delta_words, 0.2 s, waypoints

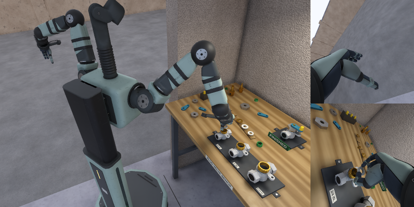R 305 715 765, 4 100 6, 60 -7 79, 10, tips 15 24 91, 15 55 91, 5 38 53, -8 36 46. L -718 491 1242, -2 100 2, 56 3 -83, 81, tips 13 10 103, 18 -89 104, 3 -89 105, -11 -90 102. Base. Camera 810, -4 58 81, 100 7 0

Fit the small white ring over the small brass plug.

R left 3 down 1 away 1 tipleft 2 close 10t500506497i501494497m500500501r500500501 L right 0 tipaway 0 B500500500
